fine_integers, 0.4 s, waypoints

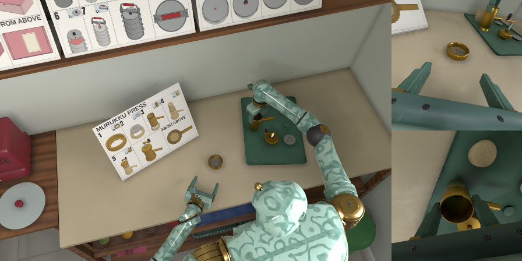R 657 -195 97, 1 1 -100, 33 -95 0, 56. L 445 134 52, 71 -59 -38, -64 -77 1, 88. Base. Camera -80 314 1467, 48 -14 -86, -33 -94 -3
65733,-19451,9714,-30916,-5194,-181,5584,44489,13389,5178,21929,-7748,14694,8826,0,0,0

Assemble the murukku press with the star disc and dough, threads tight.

65648,-19284,10895,-30882,-5471,-173,4240,44485,13391,5180,21928,-7747,14695,8826,5,-3,0
